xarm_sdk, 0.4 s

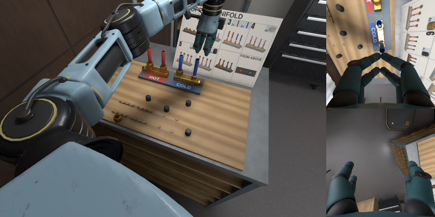R 447 -321 360, 0 0 -100, 0 100 0, 112, tips 19 -66 131, 19 66 131, -19 66 131, -19 -66 131. L 607 317 214, 0 -1 -100, 97 25 0, 0, tips 19 8 130, 19 -7 130, -19 -8 130, -19 7 130. Base. Head 44 53. Camera 109 50 564, 43 42 -80, 69 -72 0
right.set_servo_cartesian([447.4, -321.2, 359.6, -180.0, -0.2, 180.0])
right.set_gripper_position(850)
right.move_thumb(18.6, -65.9, 131.1)
right.move_index(18.6, 65.8, 131.2)
right.move_middle(-18.6, 65.8, 131.2)
right.move_ring(-18.6, -65.8, 131.2)
left.set_servo_cartesian([607.3, 316.7, 214.5, -179.9, 0.3, 104.3])
left.set_gripper_position(0)
left.move_thumb(18.8, 8.3, 130.5)
left.move_index(18.6, -7.1, 130.4)
left.move_middle(-18.6, -8.4, 130.1)
left.move_ring(-18.6, 6.6, 130.3)
base.move(0.0, 0.0, 0.0)
head.move(43.7, 52.8)

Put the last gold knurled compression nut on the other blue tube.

right.set_servo_cartesian([446.7, -320.3, 360.1, -180.0, -0.1, 180.0])
right.move_thumb(18.6, -65.8, 131.2)
right.move_index(18.6, 65.7, 131.2)
right.move_middle(-18.6, 65.7, 131.2)
right.move_ring(-18.6, -65.7, 131.2)
left.set_servo_cartesian([522.3, 344.2, 190.9, -180.0, 0.3, 108.5])
left.set_gripper_position(203)
left.move_thumb(18.8, 21.4, 131.4)
left.move_index(18.6, -21.6, 131.2)
left.move_middle(-18.6, -20.8, 131.0)
left.move_ring(-18.6, 20.9, 131.2)
